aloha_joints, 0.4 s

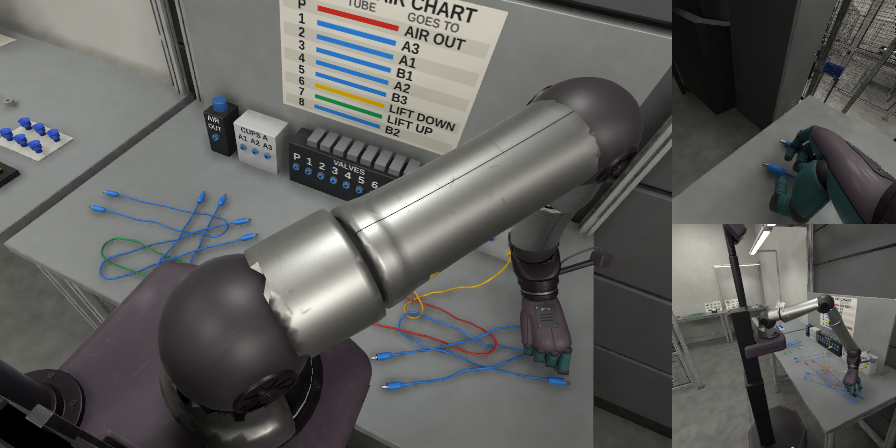R joints 36 76 5 73 120 -58 0, 425 -404 894, 13 -37 -92, -94 -34 0, 14, tips 17 26 106, 17 67 108, 7 44 74, -10 40 66, -21 39 59. Torso joints 882. Base. Camera -36 -107 1584, 61 22 -76, 42 -91 7
[0.623, 1.334, 0.094, 1.274, 2.100, -1.014, -0.003, 0.15, 0.017, 0.026, 0.106, 0.017, 0.067, 0.108, 0.007, 0.044, 0.074, -0.010, 0.040, 0.066, -0.021, 0.039, 0.059, 0.882, 0.000, 0.000, 0.000]

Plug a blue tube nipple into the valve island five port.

[0.630, 1.394, 0.090, 1.212, 2.090, -1.005, -0.013, 0.15, 0.017, 0.026, 0.106, 0.017, 0.068, 0.108, 0.007, 0.044, 0.074, -0.010, 0.040, 0.066, -0.021, 0.039, 0.059, 0.882, 0.000, 0.000, 0.000]
